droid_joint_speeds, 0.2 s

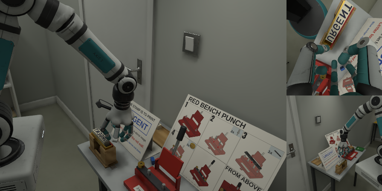R joints -13 14 125 11 45 8, 440 121 130, -11 11 -99, 99 -5 -11, 34, tips 0 -35 147, 25 -8 108, 12 16 147, -12 16 147, -24 -8 107. Torso joints 642. Base. Camera 322 -639 687, 25 86 -44, 96 -27 2

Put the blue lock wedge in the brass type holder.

[0.26, 0.30, -0.44, -0.10, 0.19, 1.50, 0.78, 0.000, 0.000, 0.000, 0.000, 0.000, 0.000, 0.000, 0.000, 0.000, 0.000, 0.000, 0.000, 0.000, 0.000, 0.000, 0.000, 0.000, 0.000, 0.00]
